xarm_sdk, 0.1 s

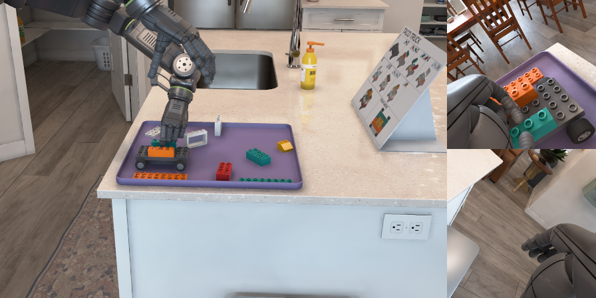R 574 -83 339, 0 0 -100, 100 0 0, 81, tips 13 -10 103, 18 89 104, 3 90 105, -11 90 102, -24 88 86. L 440 289 48, -21 -1 -98, -11 99 1, 6, tips 15 -25 90, 16 -49 91, 6 -38 53, -8 -36 48, -18 -35 43. Base. Camera 779 -954 588, -14 91 -40, 99 15 1
right.set_servo_cartesian([574.2, -82.8, 339.4, -180.0, 0.0, 90.0])
right.set_gripper_position(850)
right.move_thumb(12.6, -10.4, 103.3)
right.move_index(17.7, 89.0, 104.3)
right.move_middle(3.3, 89.6, 105.3)
right.move_ring(-10.5, 89.9, 102.2)
right.move_little(-23.7, 87.8, 85.8)
left.set_servo_cartesian([439.8, 289.2, 47.8, 179.3, -12.4, -173.7])
left.set_gripper_position(61)
left.move_thumb(14.9, -25.4, 90.0)
left.move_index(15.6, -49.5, 90.8)
left.move_middle(5.6, -38.1, 52.9)
left.move_ring(-8.3, -36.0, 47.6)
left.move_little(-18.0, -35.3, 43.1)
base.move(0.0, 0.0, 0.0)

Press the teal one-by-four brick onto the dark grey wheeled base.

right.set_servo_cartesian([575.5, -82.0, 339.0, -179.9, 0.1, 90.0])
left.set_servo_cartesian([438.9, 289.6, 39.8, 179.3, -12.6, -173.8])
left.set_gripper_position(0)
left.move_thumb(15.7, -41.4, 82.5)
left.move_index(18.2, -35.2, 82.1)
left.move_middle(5.6, -38.2, 52.9)
left.move_ring(-8.5, -35.2, 47.2)
left.move_little(-17.7, -35.3, 43.2)
base.move(0.0, 0.1, 0.0)
